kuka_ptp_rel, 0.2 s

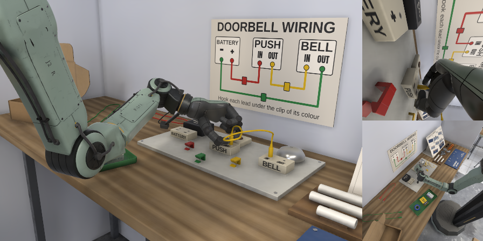R joints -16 14 93 -62 -79 9, 646 -63 50, -5 -80 -60, 97 -18 16, 8, tips 22 37 128, 23 76 131, 8 53 89, -13 48 80. Torso joints 641. Camera -110 -547 377, 71 65 -29, 67 -74 0

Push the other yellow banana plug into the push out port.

PTP_REL {A1 -0.39, A2 2.67, A3 -3.39, A4 -1.69, A5 -4.73, A6 3.48}
GRIP(3.1)
SET_thumb({thumb_x 0.0, thumb_y 2.9, thumb_z 1.0})
SET_index({index_x 0.5, index_y -4.8, index_z 0.0})
